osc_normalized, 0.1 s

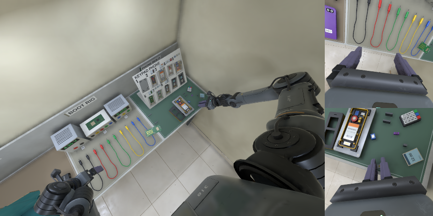R 333 -543 21, 54 27 -80, 45 -89 0, 14. L 370 269 227, 12 -10 -99, 9 -99 11, 94. Base. Head -40 66. Camera 206 -38 890, 31 -26 -91, -64 -77 0

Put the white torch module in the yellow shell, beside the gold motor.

[0.004, 0.005, 0.044, 0.000, 0.000, 0.000, 0.76, 0.000, 0.000, 0.000, 0.000, 0.000, 0.000, -1.00, 0.000, 0.000, 0.000, 0.000, 0.000]
